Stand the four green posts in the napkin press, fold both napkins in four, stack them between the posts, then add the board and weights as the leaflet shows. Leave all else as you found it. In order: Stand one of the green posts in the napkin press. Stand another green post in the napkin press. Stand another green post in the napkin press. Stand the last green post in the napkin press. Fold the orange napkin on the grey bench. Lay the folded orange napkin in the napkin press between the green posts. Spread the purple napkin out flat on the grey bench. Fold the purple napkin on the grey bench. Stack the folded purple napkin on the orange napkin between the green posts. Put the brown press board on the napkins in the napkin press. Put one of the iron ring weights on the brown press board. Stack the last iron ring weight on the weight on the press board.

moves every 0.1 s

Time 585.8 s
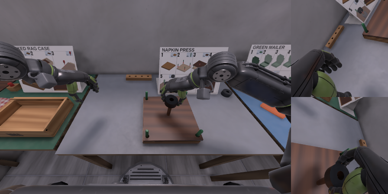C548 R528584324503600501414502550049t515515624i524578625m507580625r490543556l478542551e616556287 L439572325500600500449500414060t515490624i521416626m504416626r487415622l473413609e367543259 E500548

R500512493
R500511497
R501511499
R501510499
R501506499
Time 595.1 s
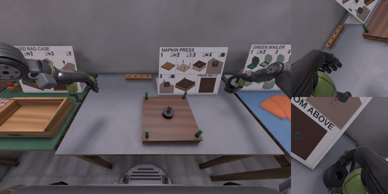C548 R637606371500600501498499600049t515514625i524578626m506578625r490541558l479540553e624559271 L438573325500600500449500414060t515490624i521416626m504416626r487415622l473413609e366543259 E500548

R459465469500487500500
R455465466500485500500m500483495r499501499
R453467466500484500500
R452469467500484500500t502533492i499484497r499502499l500501500
R449474471500485500500
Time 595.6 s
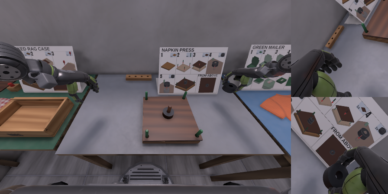C548 R613587353501600501470500595049t515514624i524578625m506578625r490542556l478541551e630553257 L439573325500600500449500414060t515490624i521416626m504416626r487415622l473413609e366543260 E500548

R446479474499485501500
R442486478499484501500t502531492m500484496
R438492482500484501500t502531493
R436497484500485500500e497500515
R436499485499485500500i498485497e495499521
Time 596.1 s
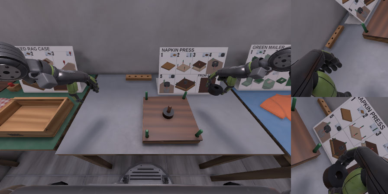C548 R582580342501600501445500583049t515514624i524578625m506578625r490543556l478542551e630553258 L439573325500600500449500414060t515490624i521416626m504416626r487415622l473413609e366543260 E500548

R435499485500485501500
R435500485500485501500
R436500485500484500500
R437499486500484500500
R439499486500486501500
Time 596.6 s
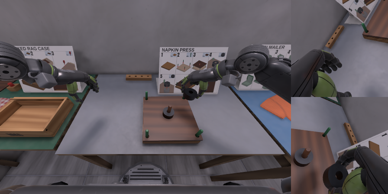C548 R548580334500600500423500564049t515514625i524578625m506578625r490543556l478542551e624555275 L439572325500600500449500414060t515490624i521416626m504416626r487415622l473413609e367543260 E500548

R444499487500487501500
R456499489500490500500
R471499492500493500500e486497520
R486499495
R496499498
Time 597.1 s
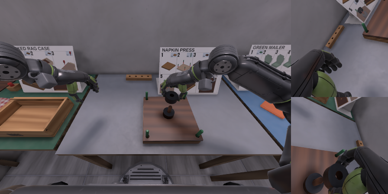C548 R528580329500600500414500551049t515514625i524578625m506578625r490543556l478542551e615555288 L439573325500600500449500414060t515490624i521416626m504416626r487415622l473413609e367543259 E500548

hold
hold
R501501498
R501505492
R501510485500500499500
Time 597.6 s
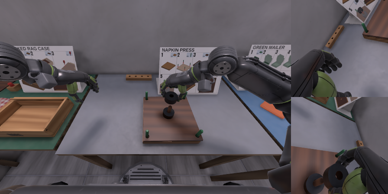C548 R528581329500600500414500551049t515514624i524578625m506578625r490543556l478542551e616556287 L439573325500600500449500414060t515490624i521416626m504416626r487415622l473413609e367543259 E500548

R501512485t503531493
R501512489501500499500
R501511494
R501510497
R501510499
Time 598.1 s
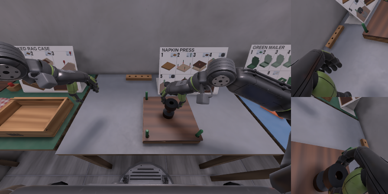C548 R528587324501600501414501551049t515514625i524578625m506578625r490543556l478542551e617558285 L439573325500600500449500414060t515490624i521416626m504416626r487415622l473413609e367543259 E500548

R501509499
R500506499
hold
hold
hold
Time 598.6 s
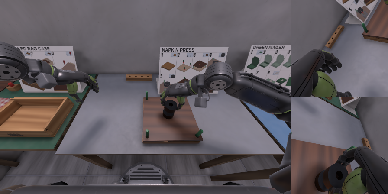C548 R528590324501600501414501551049t515514625i524578625m506578625r490543556l478542551e618559284 L439573325500600500449500414060t515490624i521416626m504416626r487415622l473413609e367543259 E500548

R501508499
R501517499
R501518499
R501514499
R501511499
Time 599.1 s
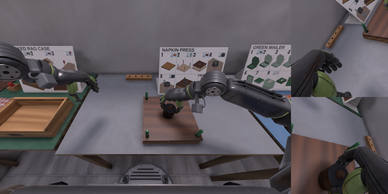C548 R528598324501600501414501551049t515514625i524578625m506578625r490543556l478542551e618562283 L439573325500600500449500414060t515490624i521416626m504416626r487415622l473413609e367543259 E500548

R500509499
R500505499
Rt504532492i498484497m500484495
Rt504534491i498482497m500483495
Rt504535491m500482495
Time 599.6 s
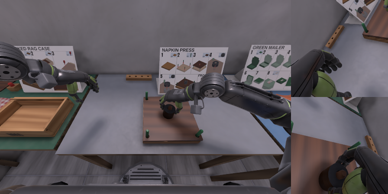C548 R528599324501600501414500551049t516514624i524578625m506578625r490543556l478542551e618563283 L439573325500600500449500414060t515490624i521416626m504416626r487415622l473413609e367543260 E500548

R501500499
Rt503535491
hold
hold
R500499499
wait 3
Rt502534492m499483495
R501502499t501517498i499492499m500492498
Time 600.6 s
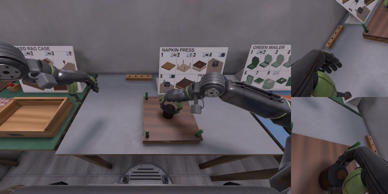C548 R528598324501600501414501551049t516514625i524578625m506578625r490543556l478542551e618563283 L439573325500600500449500414060t515490624i521416626m504416626r487415622l473413609e367543259 E500548

R501504499t500499500i500501500m501500500
R501504499t500498500i500502500m500502500
Rt500496500i500504500m500504500
Rt500489500i500511500m500511500r500498502l500499502
R501502499t500488500i500513500m500513500r500499504l500499503
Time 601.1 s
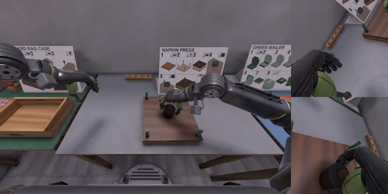C548 R528599324501600501414501551066t516506625i524587626m507586626r490542557l478542552e618563283 L439573325500600500449500414060t515490624i521416626m504416626r487415622l473413609e367543260 E500548

Rt500493500i500508500m500508500r501497504l501498505
Rt500499500i499502500r500499505l501499503
Rr500500504
Rm500499500r500500504l500500502
R500490499i500499500r500501503
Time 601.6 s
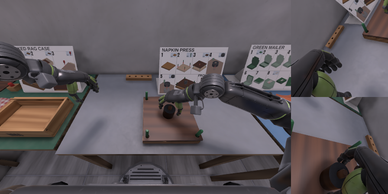C548 R528599324501600501414501551074t516502625i523592626m507591626r490541564l478540557e618563282 L439573325500600500449500414060t515490624i521416626m504416626r487415622l473413609e367543260 E500548

R500473499r500500502
R503464497r500500502l500500502
R508464495
R523472489
R541482481l501499501
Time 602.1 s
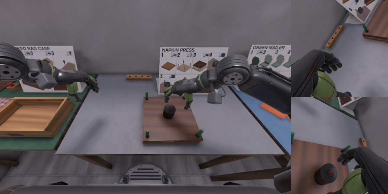C548 R535583321501600501414501551074t516502625i524591626m507591626r490541566l478540559e621557280 L439573325500600500449500414060t515490624i521416626m504416626r487415622l473413609e367543259 E500548

R553489475
R556491473
R554492475
R550492477
R539494482
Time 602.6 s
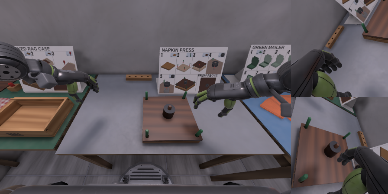C548 R563577308501600501414500551074t516502625i524591626m507591626r490540566l479539560e632549246 L439572325500600500449500414060t515490624i521416626m504416626r487415622l473413609e367543260 E500548

R526496489
R514499495
R505501498
hold
hold
R500501500
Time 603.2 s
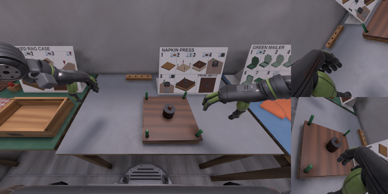C548 R568576306501600501414501551074t516502625i524591626m507591626r490540566l479539560e632547237 L439572325500600500449500414060t515490624i521416626m504416626r487415622l473413609e367543260 E500548

hold
hold
R500501501
hold
hold
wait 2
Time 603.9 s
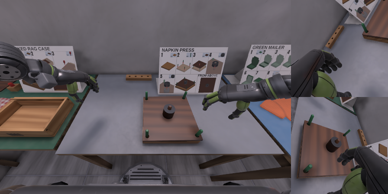C548 R568576306501600501414501551074t516502625i524591626m507591626r490540566l479539560e632547237 L439572325500600500449500414060t515490624i521416626m504416626r487415622l473413609e367543260 E500548

hold
hold
hold
hold
hold
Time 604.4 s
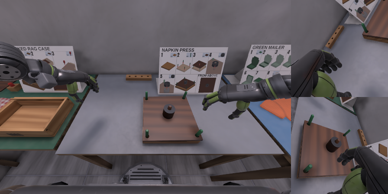C548 R568576306501600501414501551074t516502625i524591626m507591626r490540566l479539560e632547237 L439572325500600500449500414060t515490624i521416626m504416626r487415622l473413609e367543260 E500548

done
